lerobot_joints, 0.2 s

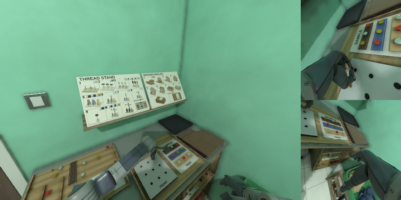R joints 93 15 -55 135 22 -102 -4, 345 -364 107, 5 -4 -100, 95 -31 6, 96, tips 15 -12 123, 21 106 124, 4 106 125, -13 107 122, -28 104 102. L joints -8 64 -57 49 29 -62 34, 642 -88 36, 0 0 -100, -96 29 0, 1, tips 18 -34 106, 19 -56 108, 7 -44 65, -10 -42 58, -22 -41 53. Torso joints 532. Base. Camera 126 -11 635, 94 -10 -34, -10 -99 0
{"right_j1.pos": 92.8, "right_j2.pos": 15.2, "right_j3.pos": -55.2, "right_j4.pos": 135.0, "right_j5.pos": 22.1, "right_j6.pos": -101.7, "right_j7.pos": -3.7, "right_grip.pos": 100, "right_thumb_x.pos": 15.0, "right_thumb_y.pos": -12.0, "right_thumb_z.pos": 123.1, "right_index_x.pos": 21.1, "right_index_y.pos": 105.6, "right_index_z.pos": 124.2, "right_middle_x.pos": 4.0, "right_middle_y.pos": 106.3, "right_middle_z.pos": 125.3, "right_ring_x.pos": -12.5, "right_ring_y.pos": 106.7, "right_ring_z.pos": 121.6, "right_little_x.pos": -28.1, "right_little_y.pos": 104.4, "right_little_z.pos": 102.2, "left_j1.pos": -8.0, "left_j2.pos": 63.6, "left_j3.pos": -57.0, "left_j4.pos": 48.6, "left_j5.pos": 28.8, "left_j6.pos": -62.3, "left_j7.pos": 34.5, "left_grip.pos": 1, "left_thumb_x.pos": 17.7, "left_thumb_y.pos": -34.3, "left_thumb_z.pos": 106.2, "left_index_x.pos": 19.0, "left_index_y.pos": -56.0, "left_index_z.pos": 107.8, "left_middle_x.pos": 6.7, "left_middle_y.pos": -44.0, "left_middle_z.pos": 64.9, "left_ring_x.pos": -9.8, "left_ring_y.pos": -41.7, "left_ring_z.pos": 58.4, "left_little_x.pos": -22.0, "left_little_y.pos": -40.6, "left_little_z.pos": 53.1, "t1.pos": 532.3, "forward.pos": 0.0, "left.pos": 0.0, "turn_left.pos": 0.0}

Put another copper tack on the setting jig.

{"right_j1.pos": 92.8, "right_j2.pos": 15.2, "right_j3.pos": -55.2, "right_j4.pos": 135.0, "right_j5.pos": 22.1, "right_j6.pos": -101.7, "right_j7.pos": -3.7, "right_grip.pos": 100, "right_thumb_x.pos": 14.9, "right_thumb_y.pos": -12.0, "right_thumb_z.pos": 123.1, "right_index_x.pos": 21.1, "right_index_y.pos": 105.6, "right_index_z.pos": 124.3, "right_middle_x.pos": 3.9, "right_middle_y.pos": 106.3, "right_middle_z.pos": 125.3, "right_ring_x.pos": -12.6, "right_ring_y.pos": 106.7, "right_ring_z.pos": 121.6, "right_little_x.pos": -28.2, "right_little_y.pos": 104.3, "right_little_z.pos": 102.2, "left_j1.pos": -8.4, "left_j2.pos": 62.5, "left_j3.pos": -57.2, "left_j4.pos": 47.7, "left_j5.pos": 28.1, "left_j6.pos": -60.7, "left_j7.pos": 34.8, "left_grip.pos": 0, "left_thumb_x.pos": 17.8, "left_thumb_y.pos": -37.3, "left_thumb_z.pos": 104.5, "left_index_x.pos": 19.6, "left_index_y.pos": -52.8, "left_index_z.pos": 105.9, "left_middle_x.pos": 6.7, "left_middle_y.pos": -44.5, "left_middle_z.pos": 64.6, "left_ring_x.pos": -9.9, "left_ring_y.pos": -41.7, "left_ring_z.pos": 58.4, "left_little_x.pos": -21.3, "left_little_y.pos": -40.7, "left_little_z.pos": 52.7, "t1.pos": 532.3, "forward.pos": 0.0, "left.pos": 0.0, "turn_left.pos": 0.0}
